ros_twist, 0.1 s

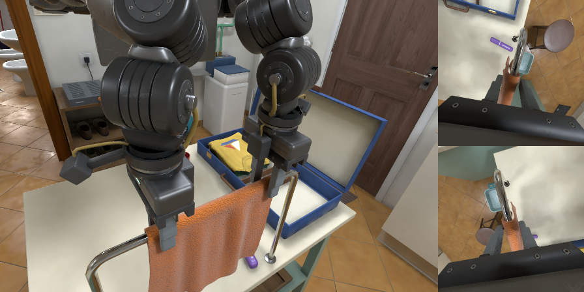R 672 -144 313, 0 0 -100, -99 -16 0, 35. L 638 59 314, 0 0 -100, 99 17 0, 36. Base. Camera 921 -190 624, -75 39 -54, 42 91 7

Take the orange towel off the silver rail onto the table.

right_twist: {linear: {x: -0.001, y: 0.002, z: -0.005}, angular: {x: 0.00, y: 0.00, z: 0.00}}
right_gripper: {position: 0.032}
left_twist: {linear: {x: 0.000, y: 0.000, z: 0.000}, angular: {x: 0.00, y: 0.00, z: 0.00}}
left_gripper: {position: 0.033}
cmd_vel: {linear: {x: 0.000, y: 0.000}, angular: {z: 0.00}}
